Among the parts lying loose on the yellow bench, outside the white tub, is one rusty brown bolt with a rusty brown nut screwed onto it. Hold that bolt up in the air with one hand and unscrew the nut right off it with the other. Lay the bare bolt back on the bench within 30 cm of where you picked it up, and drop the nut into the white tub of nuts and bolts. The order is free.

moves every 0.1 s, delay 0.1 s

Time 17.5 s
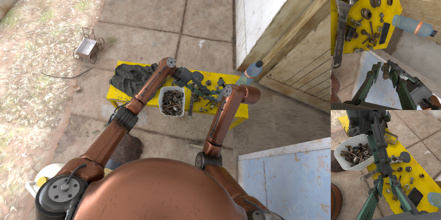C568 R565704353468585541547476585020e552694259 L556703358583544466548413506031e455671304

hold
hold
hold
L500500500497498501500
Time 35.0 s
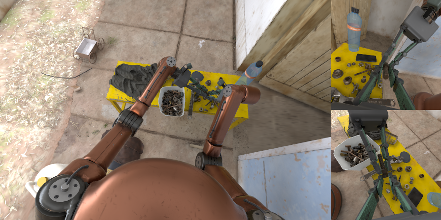C568 R565704353468585542547476585020e552695259 L556703358583543465478468408021e461672301

hold
L500500500488493505500
hold
hold
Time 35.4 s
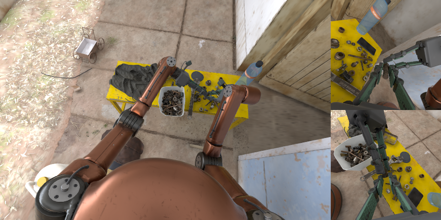C568 R565704353468585542547476585020e552694259 L556703358583543465500438422021e462673300

hold
L500499500500500500510
hold
hold
hold
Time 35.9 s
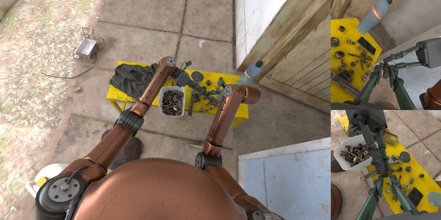C568 R565704353468585542548476585020e552694259 L556703358583543465500437422021e462672300

hold
hold
hold
hold
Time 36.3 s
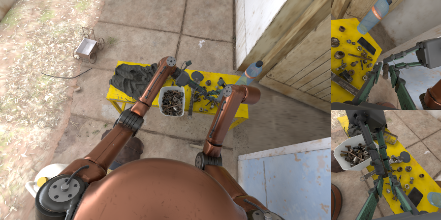C568 R565704353469585542548476585020e552694259 L556703358583543465500437422031e462672300

L500500499504501499500
L500500499520510492500
L500500499540520483500
L499500500556529476500
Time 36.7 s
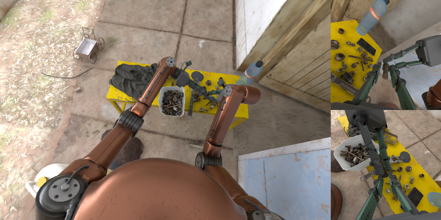C568 R565704353469585542548476585020e552694259 L556703358583544466491450414031e461673300

L500499500565534472500
L500499500568535471500
L500499500569536471500
L500499500569536471500
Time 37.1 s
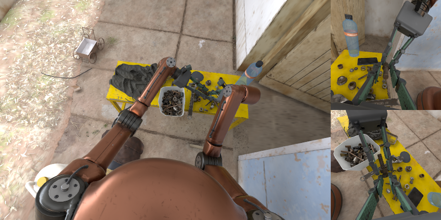C568 R565704353469585542548476585020e552694259 L556703358584543466454522414031e459673301

L500500499569536471500
L500500499569536471500
L500500499568536471500
L500500500569536471500
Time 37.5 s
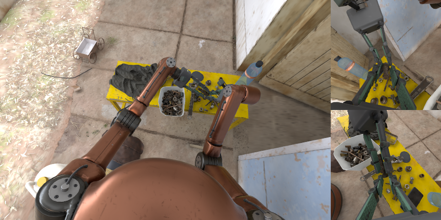C568 R565704353469585542548476585020e551694259 L556703358584543466448581474031e458672302

L500499500569536471500
L500499500569536471500
L500499500568536471500
L500500499568536471500
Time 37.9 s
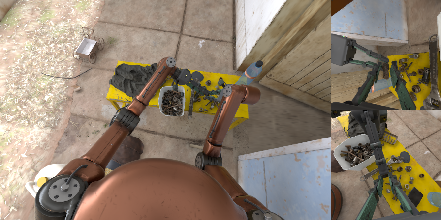C568 R565704353469585542548476585020e552694259 L556703358583543466479582553031e457671303

L500500499568536471500
L500500499569535471500
L500499500569535470500
L500499500569535471500
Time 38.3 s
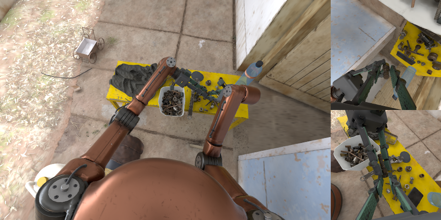C568 R565704353469585542548476585020e552694259 L556703358583543466525525593031e456671303

L500500500569536471500
L500500500569536471500
L500500500569536471500
L500499500569536471500
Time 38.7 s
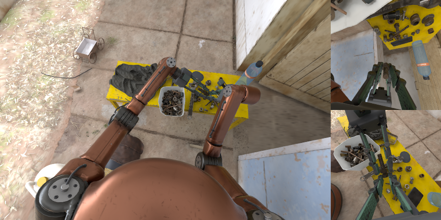C568 R565704353469585542548476585020e552694259 L556703358583543465554450568031e455671304

L500499500566534472500
L500499499549525479500
L500500499529515488500
hold
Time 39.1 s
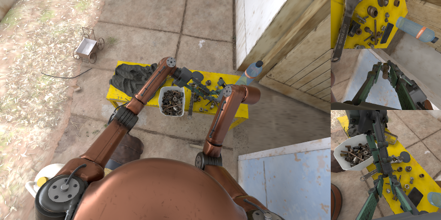C568 R565704353469585542548476585020e552694259 L556703358583543466549413510031e455671304

hold
L500499500
hold
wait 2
L500500500500500500486
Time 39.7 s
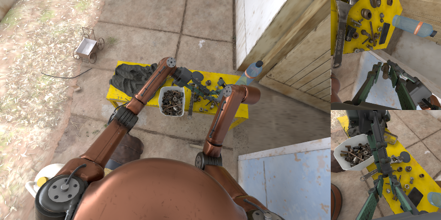C568 R565704353469585542548476585020e552694259 L556703358583544466548413506031e455670304

hold
hold
L500499499
hold
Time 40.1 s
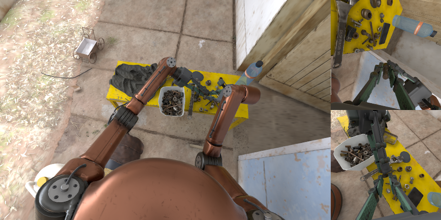C568 R565704353469585542548476585020e552694259 L556703358583544466548413506021e455670304

hold
L500499500489494504500
L500499500470484512500
L500499500451474520500
L500499500439468526500
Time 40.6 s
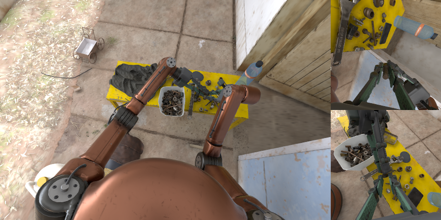C568 R565704353469585541547476585020e552694259 L556703358583543466552418523021e455671304

L500499499434466528500
L500499500432465529500e500499500
L500499500431464529500
L500499500431464529500
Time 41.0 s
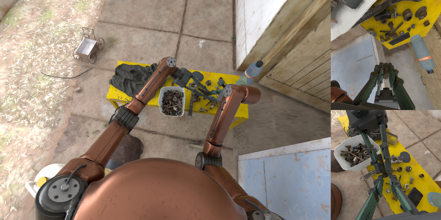C568 R565704353468585542547476585020e552694259 L556703358583544465549472582021e456670304

L499499500431463529500
L500499500431463529500
L500499500432463529500
L500499500432464529500
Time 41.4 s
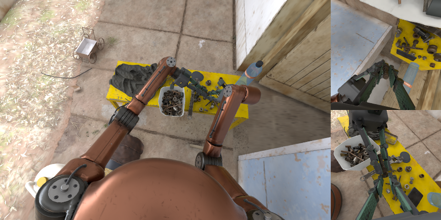C568 R565704353468585542547476585020e552694259 L556703358583543465512548587021e456671303

L500500500432464529500
L500499500431464529500
L500499500431464529500
L500500500431463529500
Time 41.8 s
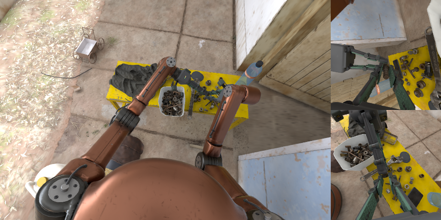C568 R565704353468585542548476585020e552694259 L556703358583543465466589530021e457671302

L500500500432463529500
L500500500432463529500
L500499500432464529500
L500499500431464529500e503500498
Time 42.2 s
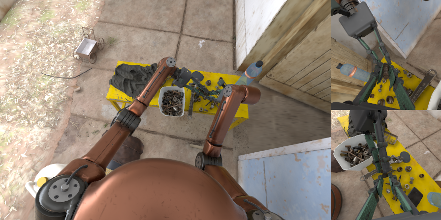C568 R565704353469585542548476585020e552694259 L556703358583543466445567451021e459672301

L500499500431464529500
L500499500431464529500
L500500500432464529500
L500500500432464529500
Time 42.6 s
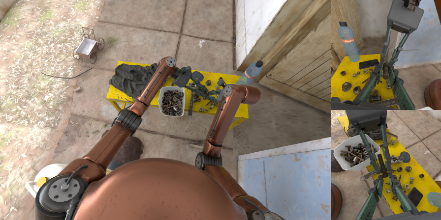C568 R565704353469585541547476585020e552694259 L556703358583543465463497407021e460672301

L500500500443469525500
L500500500461479517500
hold
hold
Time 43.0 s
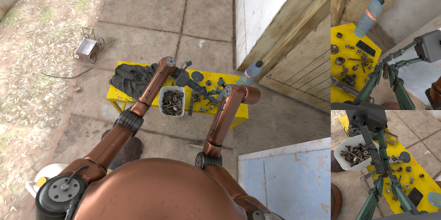C568 R565704353468585542547476585020e552694259 L556703358583543465498440420021e462672300

hold
hold
hold
L500499500501500500510
hold
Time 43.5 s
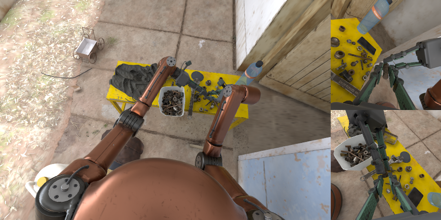C568 R565704353468585541547476585020e552694259 L556703358583543465500437422021e462672300

hold
hold
L499500499511505495500
L500500499530515487500
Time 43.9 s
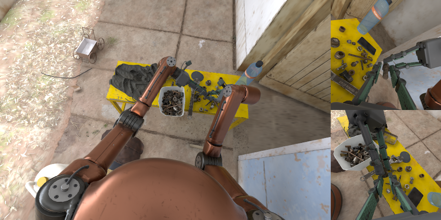C568 R565704353469585542548476585020e552694259 L556703358583544466500438422031e462673300

L500500499549525479500
L500499500561532474500
L500499500566535472500
L500499500568535471500
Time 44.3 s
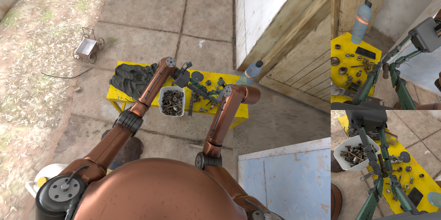C568 R565704353469585542548476585020e552694259 L556703358583543466470483406031e460673301

L500500500569536471500
L500500500569535471500
L500500499569536471500
L500499499569536471500
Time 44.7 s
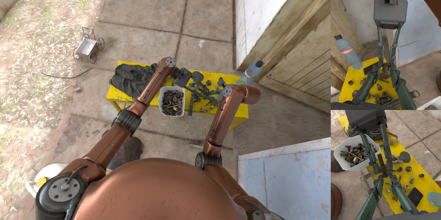C568 R565704353469585542548476585020e552694259 L556703358584543466446557438031e458672301

L500499499569536471500
L500499500569536471500
L500499500568536471500
L500499500568536471500
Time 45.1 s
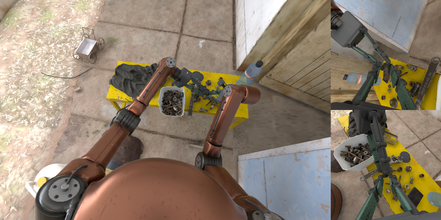C568 R565704353469585542548476585020e552694259 L556703358584543466460590515031e457672302

L500500500569536471500
L500500499569536471500
L500500499569536471500
L500499499569536471500
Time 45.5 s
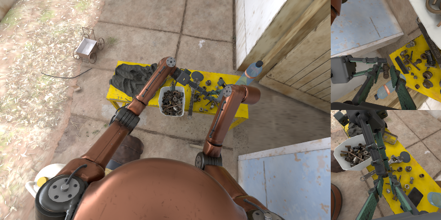C568 R565704353469585542548476585020e552694259 L556703358583543465503559581031e456671303

L500500500569535471500
L500500500569535471500
L500500500568536471500
L500500500568536471500
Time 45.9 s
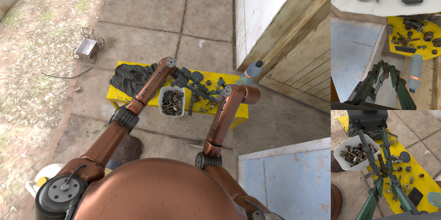C568 R565704353469585542548476585020e552694259 L556703358583543466544486589031e455671303

L500499500569536471500
L500499500569536471500
L500499500558530475500
L500499499539520483500
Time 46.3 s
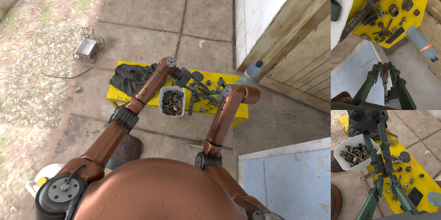C568 R565704353469585542548476585020e552694259 L556703358583544466554423534031e455670304

L500500499
hold
hold
hold
